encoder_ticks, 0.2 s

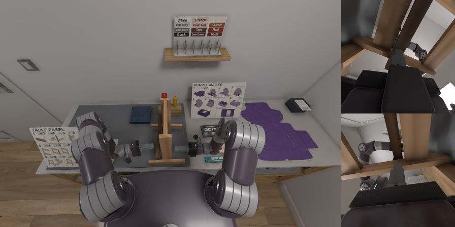R joints 17 60 67 56 -106 -89 -92, 319 -43 165, 1 100 0, 0 0 -100, 0. L joints 29 84 13 96 -109 -83 92, 341 107 162, 16 -99 -4, 26 0 97, 0. Torso joints 858. Base. Head -1 53. Camera 17 -1 925, 60 -1 -80, -2 -100 0
2240,2726,2809,2684,837,1035,997,0,2382,3004,2201,3141,803,1100,3094,0,858,0,0,2048,2033,2651

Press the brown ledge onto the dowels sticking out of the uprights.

2222,2718,2832,2700,850,1041,967,0,2391,3008,2209,3189,795,1125,3038,0,858,0,0,2048,2034,2651
